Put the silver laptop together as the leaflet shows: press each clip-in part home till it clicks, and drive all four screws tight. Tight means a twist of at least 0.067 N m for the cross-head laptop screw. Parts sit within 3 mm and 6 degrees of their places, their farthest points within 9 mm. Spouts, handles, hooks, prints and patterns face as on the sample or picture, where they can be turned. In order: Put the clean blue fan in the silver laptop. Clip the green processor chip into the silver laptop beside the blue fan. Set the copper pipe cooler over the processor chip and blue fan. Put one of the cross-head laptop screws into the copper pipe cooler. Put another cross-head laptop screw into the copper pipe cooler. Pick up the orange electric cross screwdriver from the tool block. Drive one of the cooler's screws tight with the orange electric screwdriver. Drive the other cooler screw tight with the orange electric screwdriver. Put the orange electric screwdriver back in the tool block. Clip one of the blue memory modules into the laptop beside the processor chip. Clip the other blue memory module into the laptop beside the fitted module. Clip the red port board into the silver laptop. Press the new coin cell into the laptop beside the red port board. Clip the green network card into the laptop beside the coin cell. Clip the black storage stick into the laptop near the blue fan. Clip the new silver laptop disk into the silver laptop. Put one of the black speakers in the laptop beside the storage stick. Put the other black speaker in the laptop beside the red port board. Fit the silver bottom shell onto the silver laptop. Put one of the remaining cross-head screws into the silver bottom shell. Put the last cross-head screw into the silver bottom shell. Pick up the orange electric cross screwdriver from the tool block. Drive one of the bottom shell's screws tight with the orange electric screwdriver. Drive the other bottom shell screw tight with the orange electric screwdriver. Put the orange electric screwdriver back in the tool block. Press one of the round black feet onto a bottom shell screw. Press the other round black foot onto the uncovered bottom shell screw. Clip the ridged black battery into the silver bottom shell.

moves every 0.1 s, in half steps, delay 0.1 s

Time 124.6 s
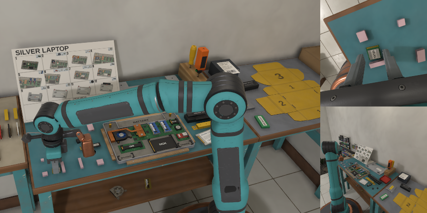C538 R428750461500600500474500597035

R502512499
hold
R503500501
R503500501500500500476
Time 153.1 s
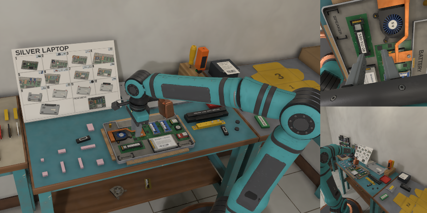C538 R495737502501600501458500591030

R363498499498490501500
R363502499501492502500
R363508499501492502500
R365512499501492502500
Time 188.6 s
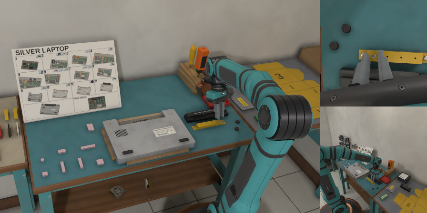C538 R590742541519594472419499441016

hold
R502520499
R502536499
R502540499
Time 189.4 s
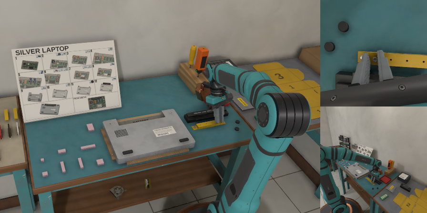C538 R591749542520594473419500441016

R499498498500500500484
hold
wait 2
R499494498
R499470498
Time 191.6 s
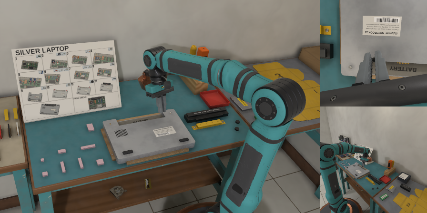C538 R522733531521594473419500441008

R367502478
R367506478
R367508478
R367512478
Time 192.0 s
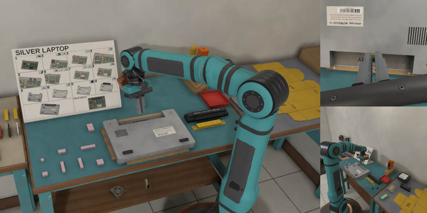C538 R497734527521594473419501441008

R367516478
R368522480
R377524480
R411518485
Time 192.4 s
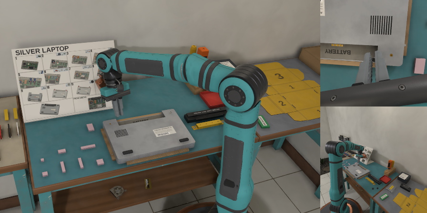C538 R475737524520594473419500441008

R453510492
hold
hold
hold
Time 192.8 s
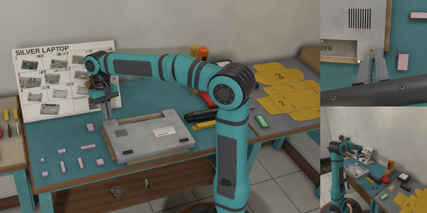C538 R468738523520594472419500441008

hold
hold
R503496501
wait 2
R509506496
R516514491
R522520486
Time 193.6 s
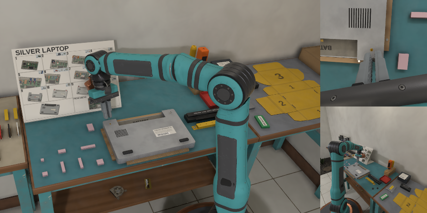C538 R468739523520594472419500441008

R522520484
R517518489
R508514494
R504512498
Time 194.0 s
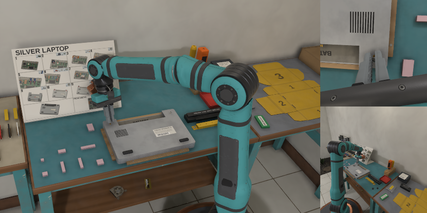C538 R472742521520594472419500441008

R502512499
hold
hold
hold
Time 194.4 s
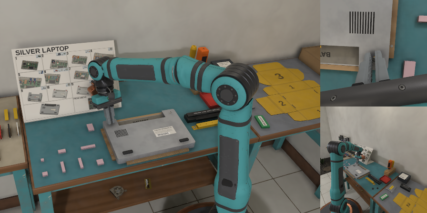C538 R472743521520594472419500441008

R502506499
R501504502
R500502500
hold
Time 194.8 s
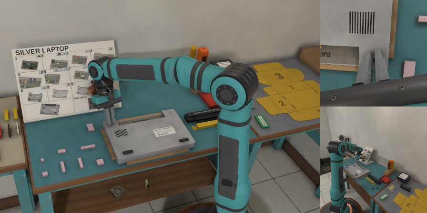C538 R472743521520594472419500441008

R501502497
R503502497
hold
R505502496
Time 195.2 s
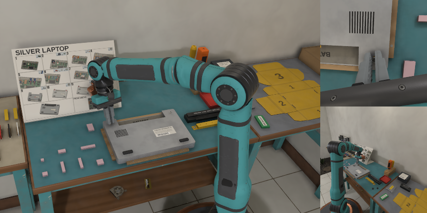C538 R472743521520594473419500441008

R506502498
R506502500
hold
R503502503
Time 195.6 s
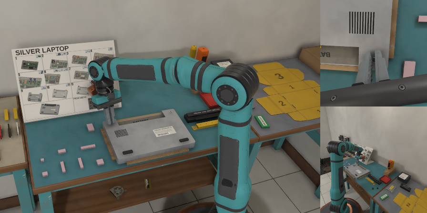C538 R472743521520594473419500441008

hold
R501502502
R500502500
hold
R499502498
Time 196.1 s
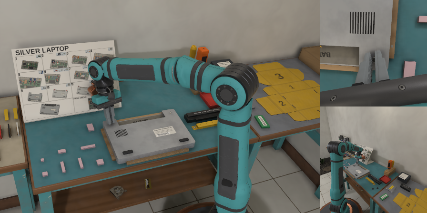C538 R472743521520594472419500441008

hold
hold
R499502503
hold
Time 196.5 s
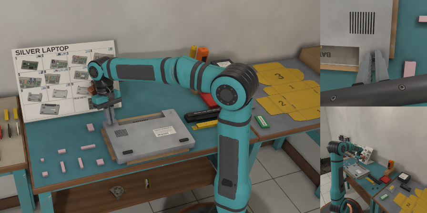C538 R472743521520594472419500441008

hold
R499502498
hold
R500502496
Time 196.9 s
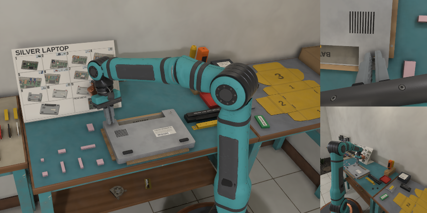C538 R472743521520594472419500441007

R502502495
R505502496
R506502498
R506502500
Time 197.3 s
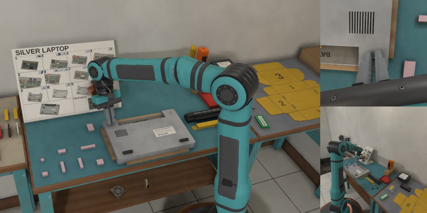C538 R472743521520594473419500441007

R505500502
R503498503
R501496502
R499496503
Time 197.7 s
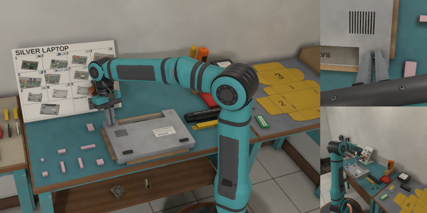C538 R472744521520594472419500441007

R498496501
R497496499
hold
hold
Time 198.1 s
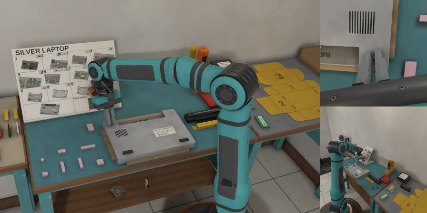C538 R472744521520594472419500441007

R500500500
R503504501
hold
hold
R502500499500500500500
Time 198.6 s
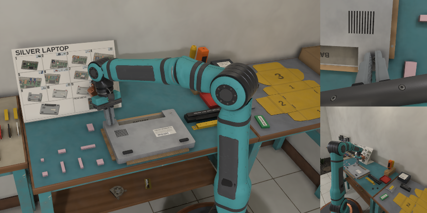C538 R472745521520594472419500441008

hold
hold
R502500499500500500510
R502500499500500500508
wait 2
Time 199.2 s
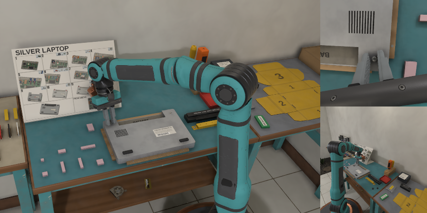C538 R472745521520594472419500441016

R502496499
R502472499
R505442502
R523410519503500503500
R546396537503502503540
R562392554506504504540
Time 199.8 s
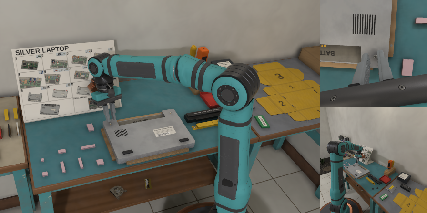C538 R472738522520594472419500441016

R571394561506506504540
R572396563506506504525
R575398564506504504500
R578402567506504504500
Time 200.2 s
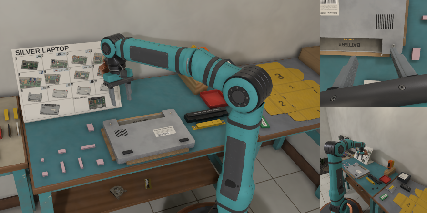C538 R484718532516596475417500444062

R582406570506504504500
R584412571506506504500
R585416573508506503500
R587422576508506503500
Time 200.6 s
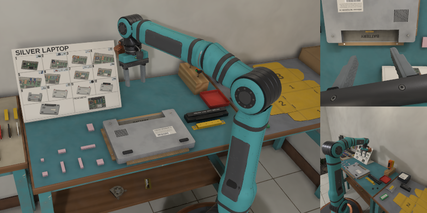C538 R498702544513597478416499446062

R591430581508506503500
R596438583508506503500
R599448586510506504500
R600460588510506504500
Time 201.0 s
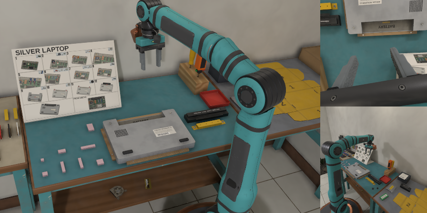C538 R511692556510598481414499449062

R603470589510506504500
R604484591510508504500
R604494593510508504500
R604500593510508504500
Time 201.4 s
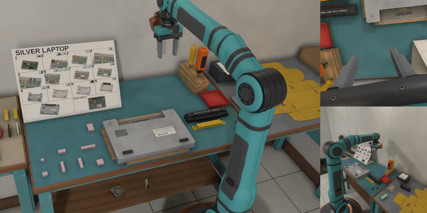C538 R528687571507599486412499452062

R605504595510506502500
R605508595510506502500
R604510593510506504500
R604512593510508504500
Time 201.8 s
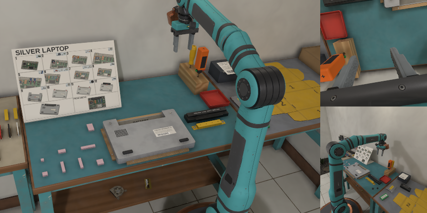C538 R545687587504600491410499456062

R604516593510508504500
R604522593510508502500
R598524587510506502500
R570520562509504501500
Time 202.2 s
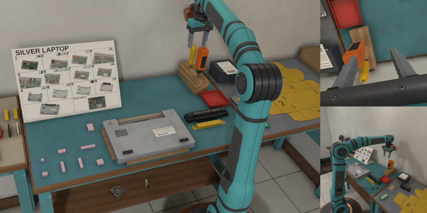C538 R563689602501600496408499461062

hold
hold
hold
R499498498500500500500
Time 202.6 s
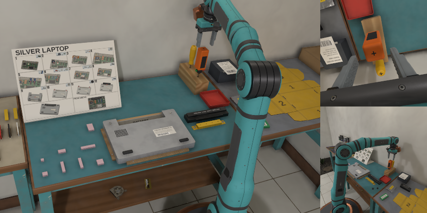C538 R572692610500600500407500462062

R499498498
hold
R497514499500498500500
R499542503496496502500
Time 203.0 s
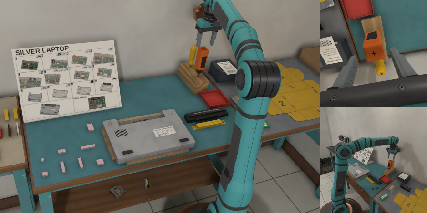C538 R572692610500600500407500462062

R500568504
R501582502
R499582498
R500582494
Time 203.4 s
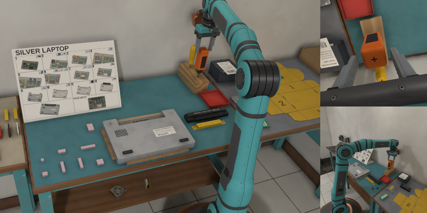C538 R572701611499600498408498461062

R498570494
R498548496
R498522496
hold
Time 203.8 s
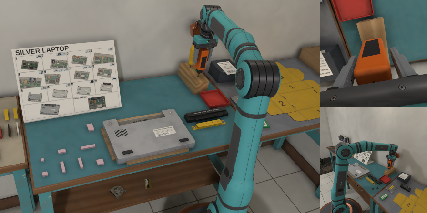C538 R572714611499600498408498461062

hold
hold
R499498498500498500463
hold
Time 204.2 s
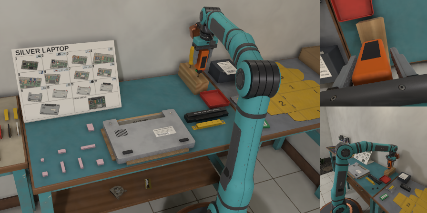C538 R572715611499600498408498461060

hold
hold
R501472497
R501428497
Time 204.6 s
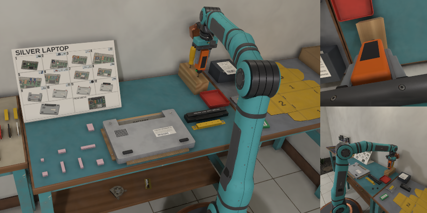C538 R572715611499600498408498460042

R501382497
R500356496
R490374476
R472412438
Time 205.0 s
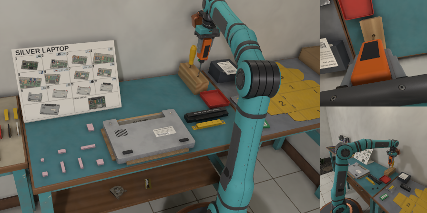C538 R572698611499600498408498460042

R454452400
R443476376
R441486371
R442492373
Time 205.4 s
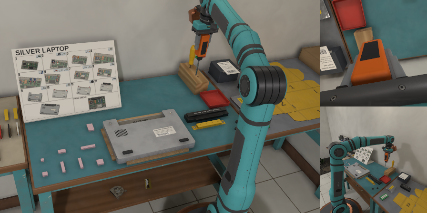C538 R565689595500600498408499460042

R442494373
R442496373500502500500
R441496371
R440496373
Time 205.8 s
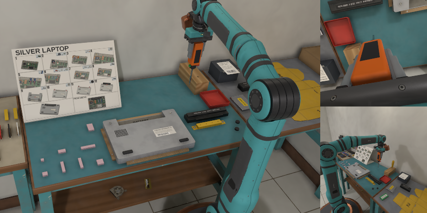C538 R553689572500600499408499460042

R436496375
R431496377
R426496381
R419496385
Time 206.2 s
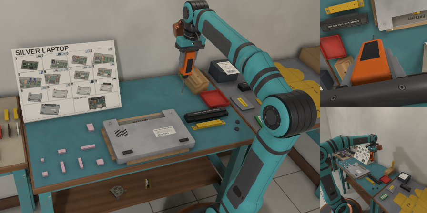C538 R542689551500600499408500461042

R411496392
R403496400501500502500
R392496413
R383496428
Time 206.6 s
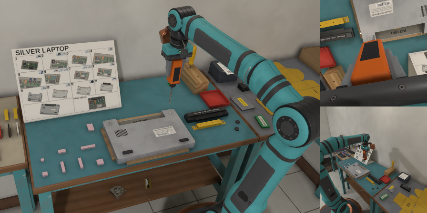C538 R529689536500600499408500461042

R373498445
R366502461
R365510473500500500500
R364522477
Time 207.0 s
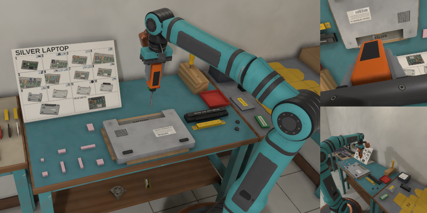C538 R508689528500600500408500460042

R367534478
R370546479
R375556481
R379566482
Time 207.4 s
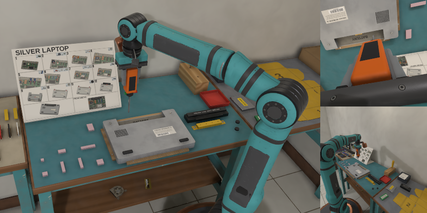C538 R486695524501600500408501460042

R402560485
R440538491
R476514495501500502500
hold
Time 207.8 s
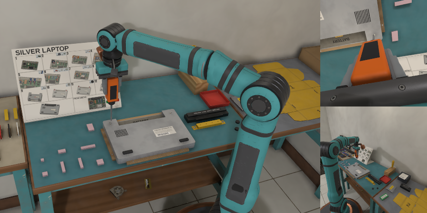C538 R471705522501600500408500460042

hold
hold
R501506502
R501514502
